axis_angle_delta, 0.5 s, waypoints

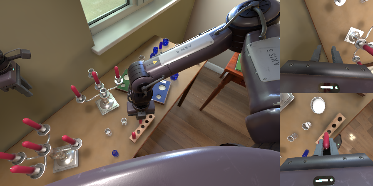R 367 -79 923, 0 0 -100, -14 -99 0, 17. L 523 350 1070, -1 0 -100, -97 -25 1, 30. Base. Camera 125 -16 1503, 54 -13 -83, -23 -97 0

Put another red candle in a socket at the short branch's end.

right position: 6.7 9.1 16.0; rotation: 0.06 1.00 0.05 0.5; gripper: 1.0
left position: 0.0 0.0 0.0
base: 0.0 0.0 0.0
